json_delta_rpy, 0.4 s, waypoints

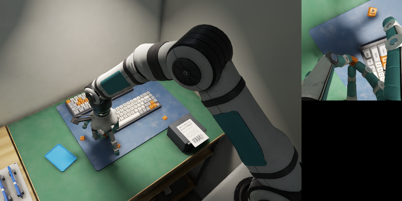R 597 152 76, 0 0 -100, 20 -98 0, 10, tips 0 -13 146, 90 -29 145, 8 11 146, -7 10 146, -90 -29 145. Base. Camera 107 382 895, 48 -45 -75, -63 -77 5

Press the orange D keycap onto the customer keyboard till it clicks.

{"arm": {"position": {"x": 53.5, "y": -64.5, "z": -2.8}, "rotation": {"roll": 0.1, "pitch": -0.2, "yaw": 39.9}, "grip": 0.00, "thumb": {"thumb_x": 0.0, "thumb_y": 5.1, "thumb_z": -2.2}, "index": {"index_x": -0.8, "index_y": -0.1, "index_z": 0.2}, "middle": {"middle_x": -4.0, "middle_y": -6.0, "middle_z": -4.0}, "ring": {"ring_x": 2.0, "ring_y": -1.0, "ring_z": -1.9}, "little": {"little_x": 0.6, "little_y": 0.1, "little_z": 0.4}}, "base": {"forward": 0.0, "left": 0.2, "turn_left": 0.0}}
